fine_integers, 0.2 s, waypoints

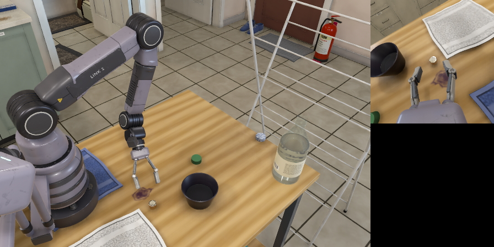R 247 -75 65, -1 -78 -62, -100 1 0, 50. Camera 132 -708 826, 27 72 -64, 93 -36 0
24691,-7518,6488,16763,-16875,8045,4965

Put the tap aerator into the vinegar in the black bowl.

24733,-7542,6515,16783,-16882,8021,4965
